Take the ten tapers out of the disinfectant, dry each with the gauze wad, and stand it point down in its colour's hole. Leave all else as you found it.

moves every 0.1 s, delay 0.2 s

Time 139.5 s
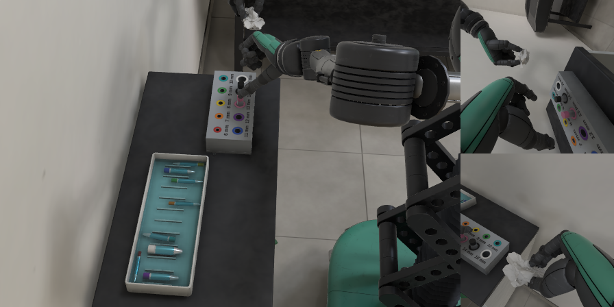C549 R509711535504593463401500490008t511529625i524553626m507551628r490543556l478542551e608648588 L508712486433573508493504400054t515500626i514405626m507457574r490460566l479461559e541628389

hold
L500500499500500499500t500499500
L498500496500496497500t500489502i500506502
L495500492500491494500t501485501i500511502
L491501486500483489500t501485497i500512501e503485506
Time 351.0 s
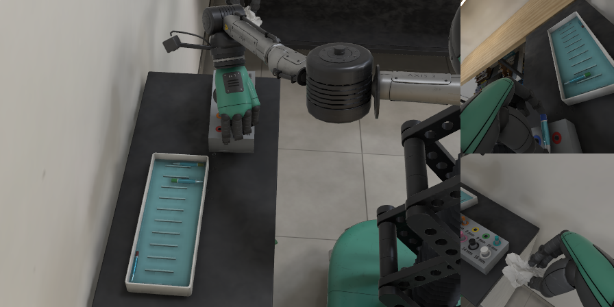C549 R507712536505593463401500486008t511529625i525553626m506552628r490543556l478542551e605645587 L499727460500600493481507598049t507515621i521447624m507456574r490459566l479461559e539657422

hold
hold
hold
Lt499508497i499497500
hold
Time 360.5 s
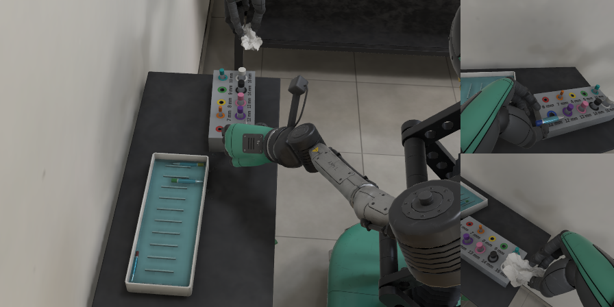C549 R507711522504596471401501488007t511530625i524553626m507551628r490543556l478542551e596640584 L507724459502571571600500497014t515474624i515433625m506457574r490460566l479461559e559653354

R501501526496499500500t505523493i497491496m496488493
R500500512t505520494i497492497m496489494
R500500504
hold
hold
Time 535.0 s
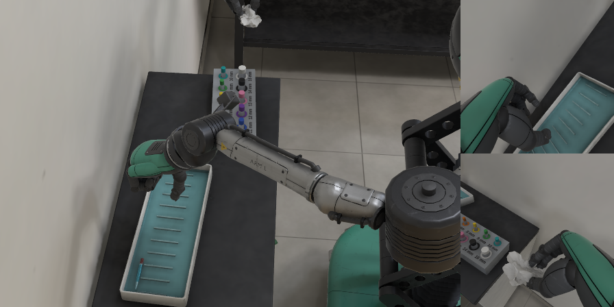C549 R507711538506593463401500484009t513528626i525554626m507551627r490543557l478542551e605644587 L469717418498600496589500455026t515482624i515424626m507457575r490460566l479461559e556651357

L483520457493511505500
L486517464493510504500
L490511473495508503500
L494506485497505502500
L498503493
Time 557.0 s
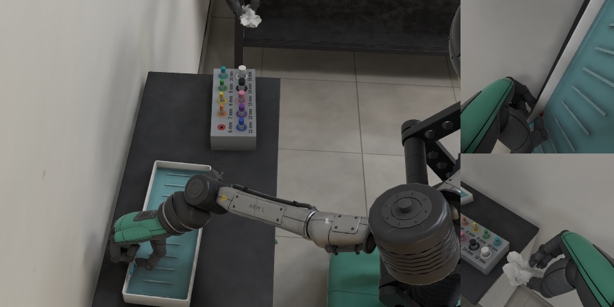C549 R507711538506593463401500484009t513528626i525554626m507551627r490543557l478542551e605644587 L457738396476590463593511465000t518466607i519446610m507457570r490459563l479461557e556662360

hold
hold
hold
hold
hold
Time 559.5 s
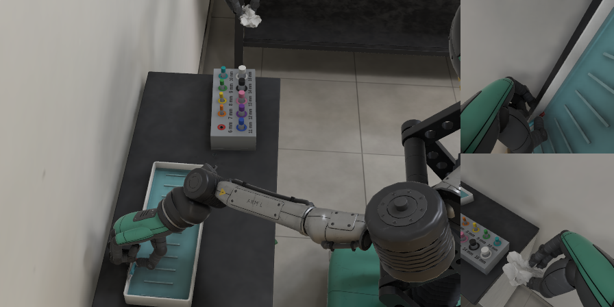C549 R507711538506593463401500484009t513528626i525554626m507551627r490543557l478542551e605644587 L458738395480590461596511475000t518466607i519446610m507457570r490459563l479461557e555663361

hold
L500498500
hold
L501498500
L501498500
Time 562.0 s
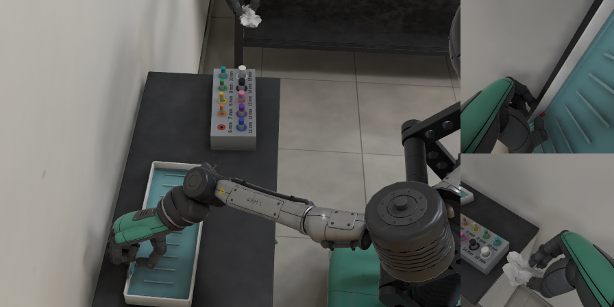C549 R507711538506593463401500484009t513528626i525554626m507551627r490543557l478542551e605644587 L458738395481590461596511476000t518466607i519446610m507457570r490459563l479461557e555663361

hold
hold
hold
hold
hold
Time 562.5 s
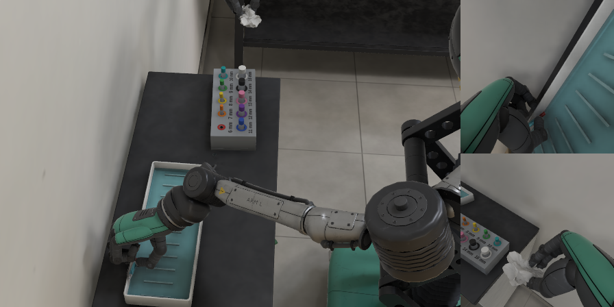C549 R507711538506593463401500484009t513528626i525554626m507551627r490543557l478542551e605644587 L458738395481590461596511476000t518466607i519446610m507457570r490459563l479461557e555663361

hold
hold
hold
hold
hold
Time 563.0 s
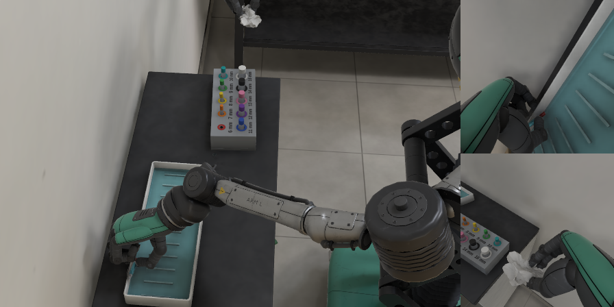C549 R507711538506593463401500484009t513528626i525554626m507551627r490543557l478542551e605644587 L458738395481590461596511476000t518466607i519446610m507457570r490459563l479461557e555663361

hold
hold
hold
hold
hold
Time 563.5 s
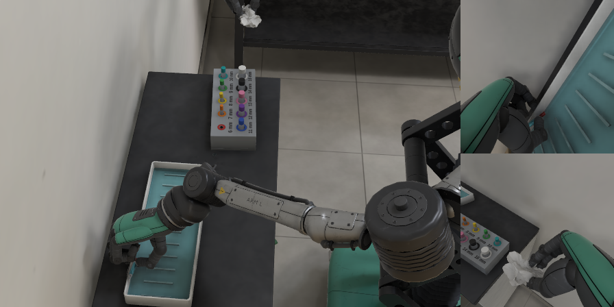C549 R507711538506593463401500484009t513528626i525554626m507551627r490543557l478542551e605644587 L458738395481590461596511476000t518466607i519446610m507457570r490459563l479461557e555663361

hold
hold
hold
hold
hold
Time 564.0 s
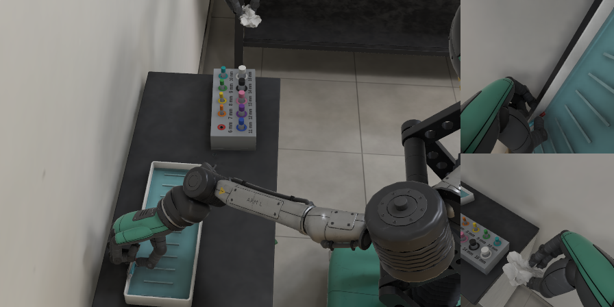C549 R507711538506593463401500484009t513528626i525554626m507551627r490543557l478542551e605644587 L458738395481590461596511476000t518466607i519446610m507457570r490459563l479461557e555663361

L500498500
L501497500
hold
hold
L500498500
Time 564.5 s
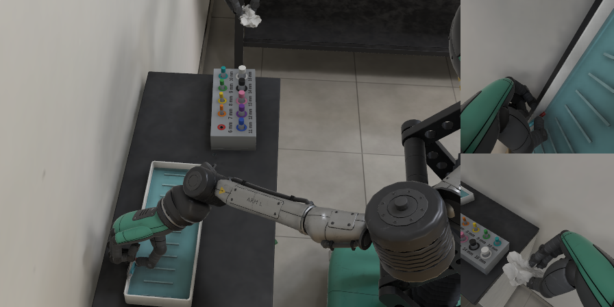C549 R507711538506593463401500484009t513528626i525554626m507551627r490543557l478542551e605644587 L458737395480590461596511476000t518466607i519446610m507457570r490459563l479461557e555663361

L500498500500499500500
hold
hold
hold
L501498500
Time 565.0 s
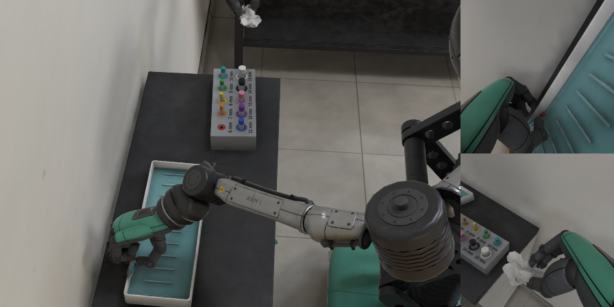C549 R507711538506593463401500484009t513528626i525554626m507551627r490543557l478542551e605644587 L457737395481590461597511477000t518466607i519446610m507457570r490459563l479461557e555663361

L501498500500499500500
hold
L500498500
hold
L500498500501499501500
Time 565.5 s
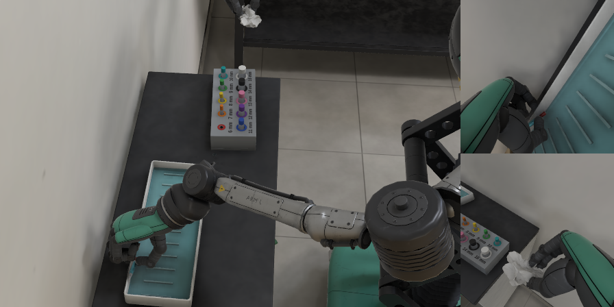C549 R507711538506593463401500484009t513528626i525554626m507551627r490543557l478542551e605644587 L458737395481590461597510478000t518466607i519446610m507457570r490459563l479461557e555663361

hold
L501498500
hold
hold
hold
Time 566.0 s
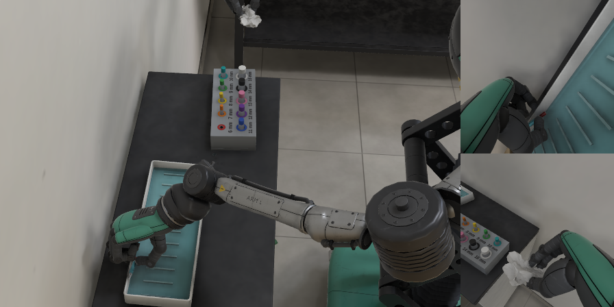C549 R507711538506593463401500484009t513528626i525554626m507551627r490543557l478542551e605644587 L458736395481590462597511479000t518466607i519446609m507457570r490459563l479461557e555663361

L500498501
hold
hold
L501498500
hold
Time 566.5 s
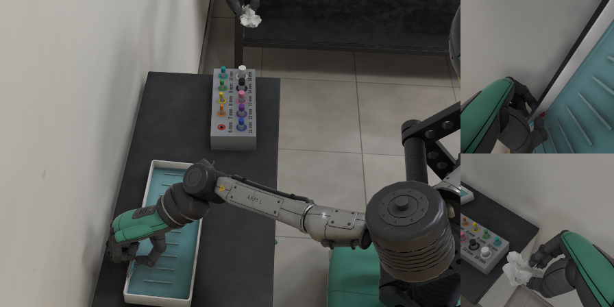C549 R507711538506593463401500484009t513528626i525554626m507551627r490543557l478542551e605644587 L457736395481590462597511479000t518466607i519446609m507457570r490459563l479461557e555663361

L501498500
L500498500
hold
hold
hold
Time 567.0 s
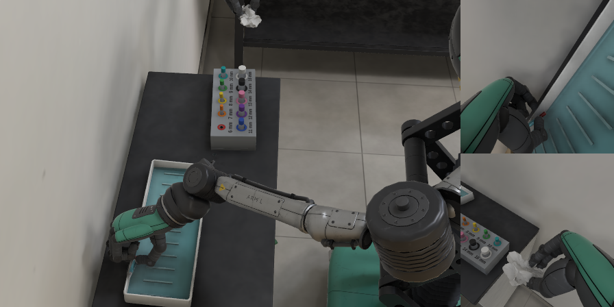C549 R507711538506593463401500484009t513528626i525554626m507551627r490543557l478542551e605644587 L458736395481590462597511479000t518466607i519446609m507457570r490459563l479461557e555662361

hold
hold
hold
hold
hold
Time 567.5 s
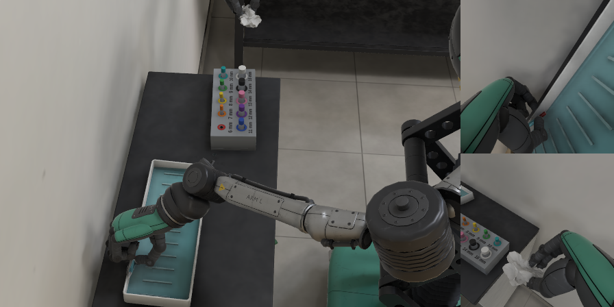C549 R507711538506593463401500484009t513528626i525554626m507551627r490543557l478542551e605644587 L457736395481590462597511479000t518466607i519446609m507457570r490459563l479461557e555662361

hold
hold
hold
hold
hold
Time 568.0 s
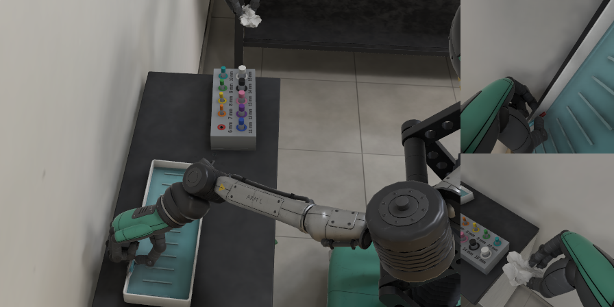C549 R507711538506593463401500484009t513528626i525554626m507551627r490543557l478542551e605644587 L457736395481590462597511479000t518466607i519446609m507457570r490459563l479461557e555662361

hold
hold
hold
hold
hold
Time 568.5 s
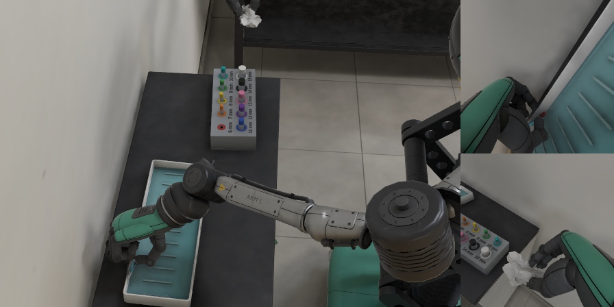C549 R507711538506593463401500484009t513528626i525554626m507551627r490543557l478542551e605644587 L457736395481590462597511479000t518466607i519446609m507457570r490459563l479461557e555662361

Lt499497498
hold
hold
hold
hold
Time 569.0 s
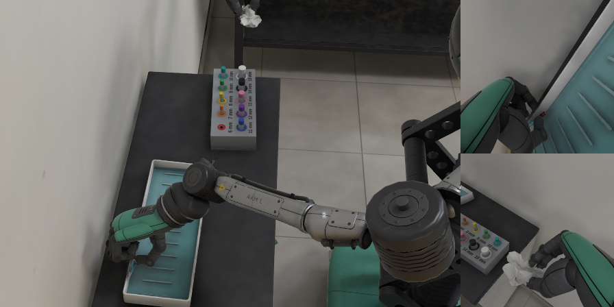C549 R507711538506593463401500484009t513528626i525554626m507551627r490543557l478542551e605644587 L457736395481590462597511479000t518466607i519446609m507457570r490459563l479461557e555662361

hold
hold
hold
hold
hold
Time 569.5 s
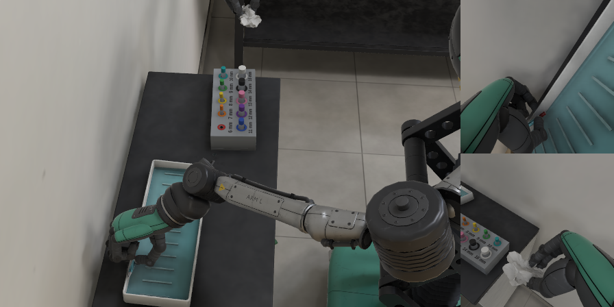C549 R507711538506593463401500484009t513528626i525554626m507551627r490543557l478542551e605644587 L457736395481590462597511479000t518466607i519446609m507457570r490459563l479461557e555662361

Lt500498499
hold
hold
hold
hold
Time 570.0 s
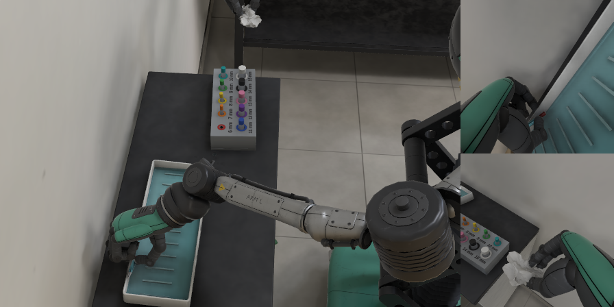C549 R507711538506593463401500484009t513528626i525554626m507551627r490543557l478542551e605644587 L457736395481590462597511479000t518466607i519446609m507457570r490459563l479461557e555662361

hold
hold
hold
hold
hold
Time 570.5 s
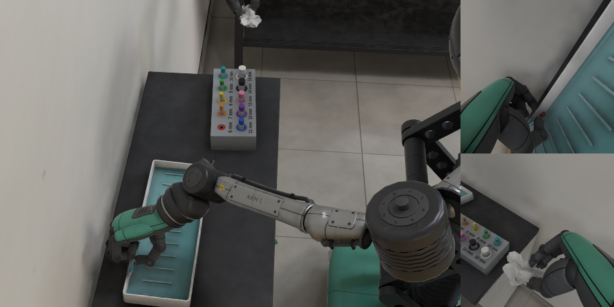C549 R507711538506593463401500484009t513528626i525554626m507551627r490543557l478542551e605644587 L457736395481590462597511479000t518466607i519446609m507457570r490459563l479461557e555662361

hold
hold
hold
hold
L501499500499500499500
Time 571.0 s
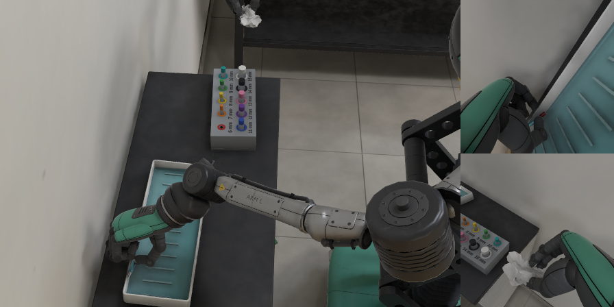C549 R507711538506593463401500484009t513528626i525554626m507551627r490543557l478542551e605644587 L457736395481590462597511479000t518466607i519446609m507457570r490459563l479461557e555662361

hold
L500499501
hold
hold
L500499500
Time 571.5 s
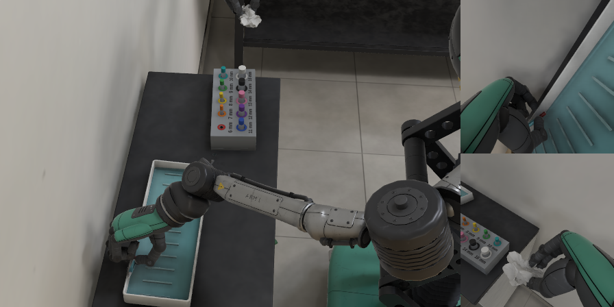C549 R507711538506593463401500484009t513528626i525554626m507551627r490543557l478542551e605644587 L457736395482590461597510479000t518466607i519446609m507457570r490459563l479461557e554662361

hold
Lm500500501
L500498500
hold
L500497500
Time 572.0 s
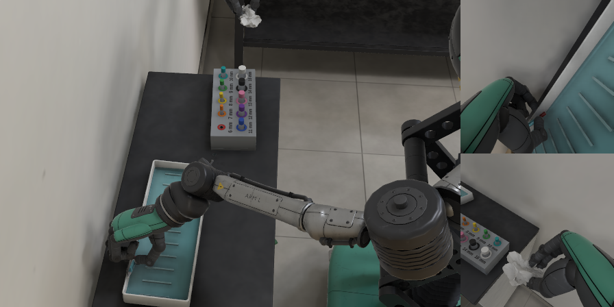C549 R507711538506593463401500484009t513528626i525554626m507551627r490543557l478542551e605644587 L457736395482590461597510479000t518466607i519446609m507457571r490459563l479461557e554662362

hold
hold
L500498500r500500501
hold
L500498500
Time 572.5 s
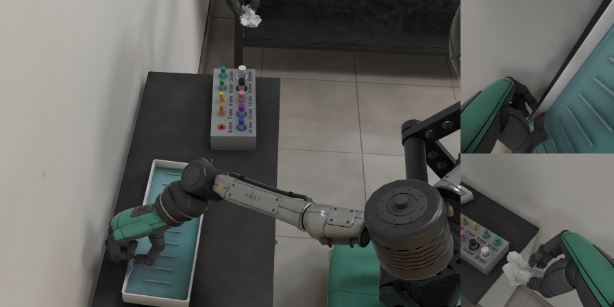C549 R507711538506593463401500484009t513528626i525554626m507551627r490543557l478542551e605644587 L457735395482590461597510479000t518466607i519446609m507457571r490459563l479461557e554662362

hold
hold
hold
hold
hold
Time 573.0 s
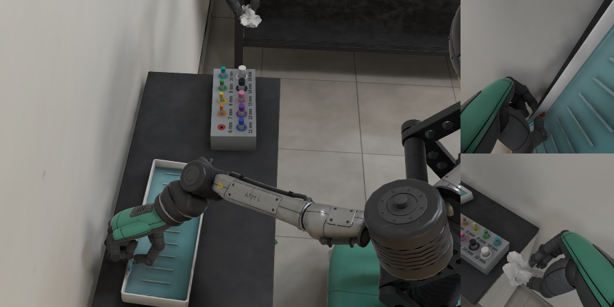C549 R507711538506593463401500484009t513528626i525554626m507551627r490543557l478542551e605644587 L457735395482590461597510479000t518466607i519446609m507457571r490459563l479461557e554662362

hold
hold
hold
hold
hold
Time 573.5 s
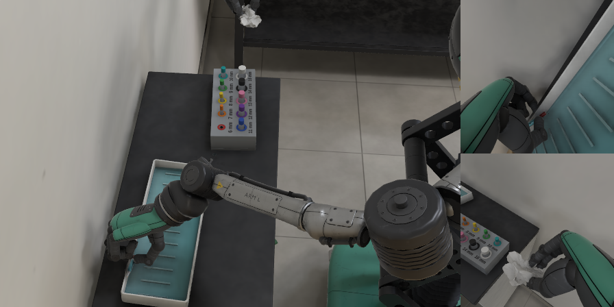C549 R507711538506593463401500484009t513528626i525554626m507551627r490543557l478542551e605644587 L457735395482590461597510479000t518466607i519446609m507457571r490459563l479461557e554662362

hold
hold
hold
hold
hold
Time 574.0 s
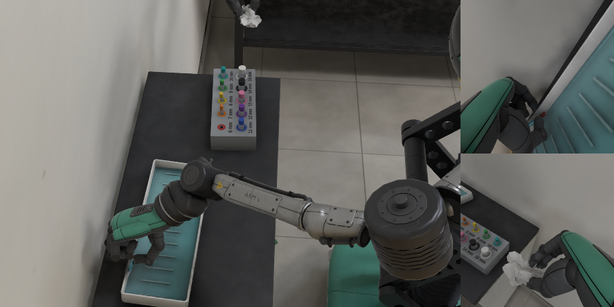C549 R507711538506593463401500484009t513528626i525554626m507551627r490543557l478542551e605644587 L457735395482590461597510479000t518466607i519446609m507457571r490459563l479461557e554662362

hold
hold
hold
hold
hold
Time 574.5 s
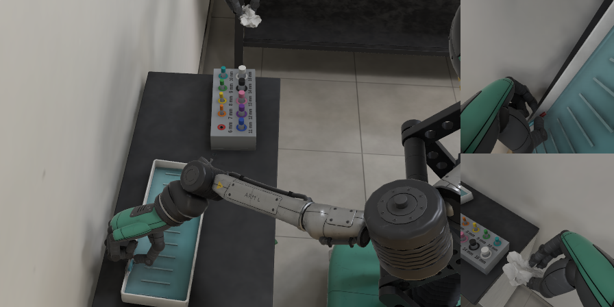C549 R507711538506593463401500484009t513528626i525554626m507551627r490543557l478542551e605644587 L457735395482590461597510479000t518466607i519446609m507457571r490459563l479461557e554662362

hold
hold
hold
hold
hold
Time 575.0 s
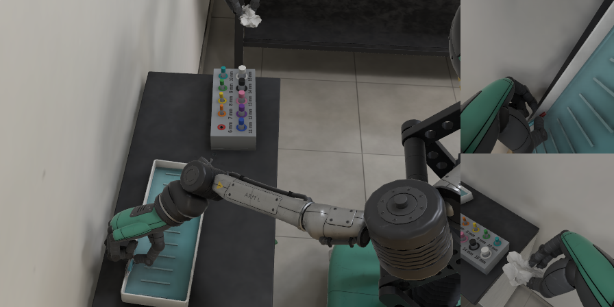C549 R507711538506593463401500484009t513528626i525554626m507551627r490543557l478542551e605644587 L457735395482590461597510479000t518466607i519446609m507457571r490459563l479461557e554662362

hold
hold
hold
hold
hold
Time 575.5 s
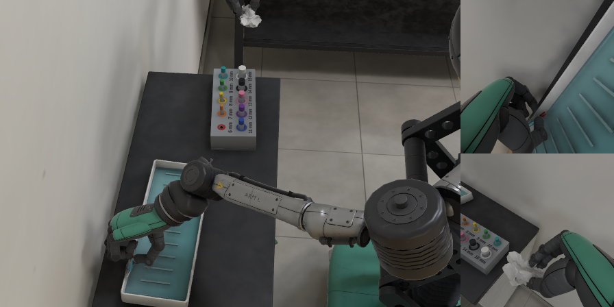C549 R507711538506593463401500484009t513528626i525554626m507551627r490543557l478542551e605644587 L457735395482590461597510479000t518466607i519446609m507457571r490459563l479461557e554662362

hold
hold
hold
L500499500501499500500
L500499500501498501500i500503498
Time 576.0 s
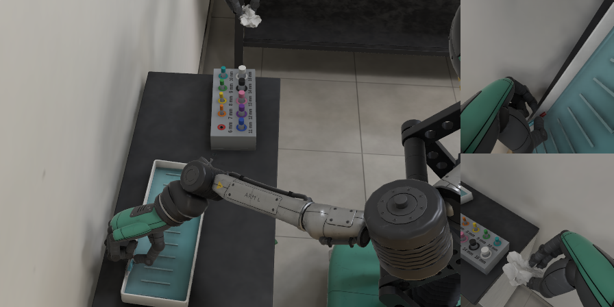C549 R507711538506593463401500484009t513528626i525554626m507551627r490543557l478542551e605644587 L457735395482590461597510479000t518466607i519446609m507457571r490459563l479461557e554662362

L501499500501498501500
L501500500500498500500
L500500500500498500500
L500500501500498500500
Lt500498499l500500501
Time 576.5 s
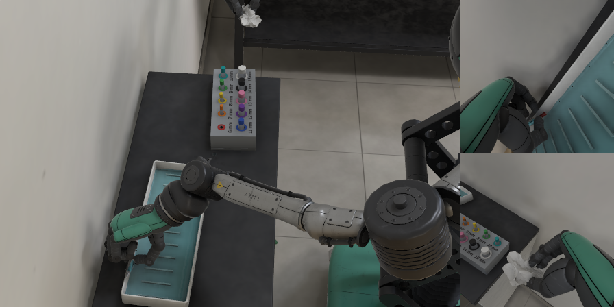C549 R507711538506593463401500484009t513528626i525554626m507551627r490543557l478542551e605644587 L457735395483590461598511482000t518466607i519446609m507457571r490459563l479461557e554662362

L501499500501498500500
hold
L501500499500498500500m500500501
L501500500500498500500
L501500500
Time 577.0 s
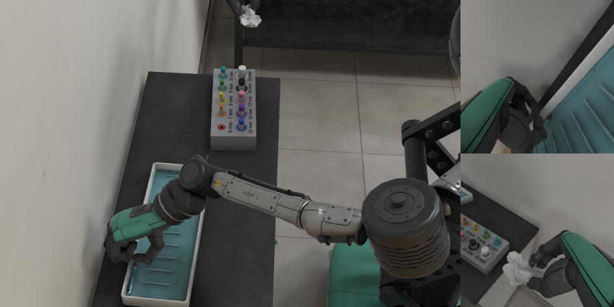C549 R507711538506593463401500484009t513528626i525554626m507551627r490543557l478542551e605644587 L457735395484591461598511485000t518464606i519447609m507457571r490459564l479461558e554663362

hold
hold
L501501499
L502502499
hold
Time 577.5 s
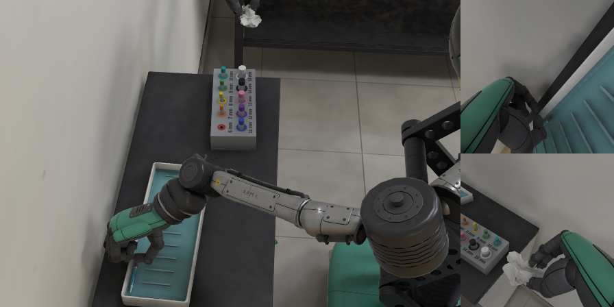C549 R507711538506593463401500484009t513528626i525554626m507551627r490543557l478542551e605644587 L457735395484591461598511487000t518464606i519447609m507457572r490459564l479461558e553663363

L503503499
L504503499
L505503499
L505502499
L506502499
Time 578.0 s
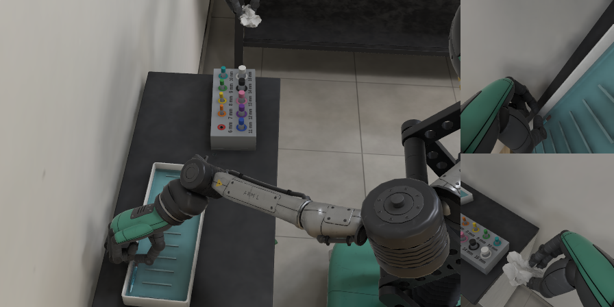C549 R507711538506593463401500484009t513528626i525554626m507551627r490543557l478542551e605644587 L457736395484591461598511487000t518464606i519446609m507457572r490459564l479461558e554663363

L506502499
L506502499
L505501499
L505501499
L503501499
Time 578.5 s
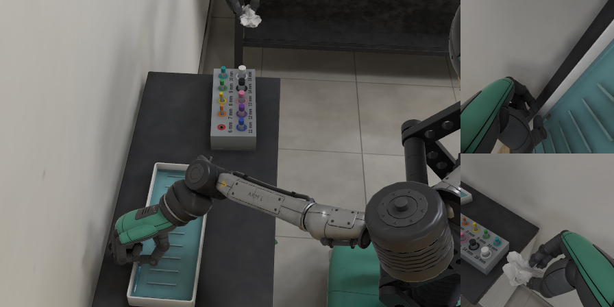C549 R507711538506593463401500484009t513528626i525554626m507551627r490543557l478542551e605644587 L459736395484591461598511487000t518464606i519446609m507457572r490459564l479461558e555663361

hold
hold
L501500500
L501499500t499502500i500501499
L501498500t499506502i499494500m500500501r500501501l500500501
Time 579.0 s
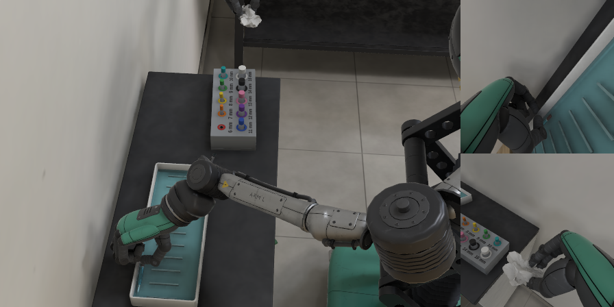C549 R507711538506593463401500484009t513528626i525554626m507551627r490543557l478542551e605644587 L460736395484591461598511487000t518464606i519446609m507457572r490459564l479461558e555663361

L501496500t499509500i498487499m500500502r500500502
L501494499501501499500t500509501i499487499l500500502e500494498
L500494498505507496500i499491499r500500501e503490493
L499496498510514493500t500502500
L500499497514518490500
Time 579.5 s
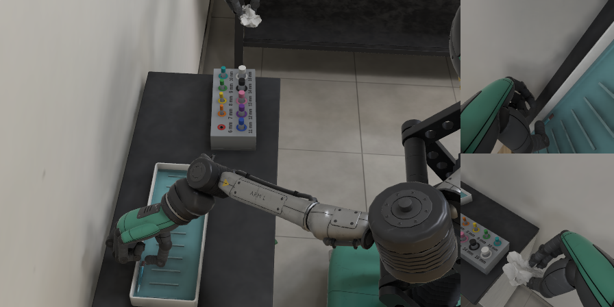C549 R507711538506593463401500484009t513528626i525554626m507551627r490543557l478542551e605644587 L460735394485591462598510485013t517474607i517434608m507457574r490459565l478461559e555662360

L499499496515520489500e506501493
L498499496515520488500e503509499
L498500497514520487500e497511507
L498500499512519488500
L499500500508513492500
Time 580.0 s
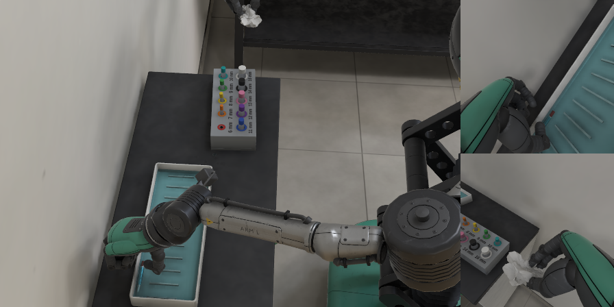C549 R507711538506593463401500484009t513528626i525554626m507551627r490543557l478542551e605644587 L460735394496599488590498456015t517475607i517431607m507457574r490460566l478461560e558661357

hold
hold
hold
hold
L500503501
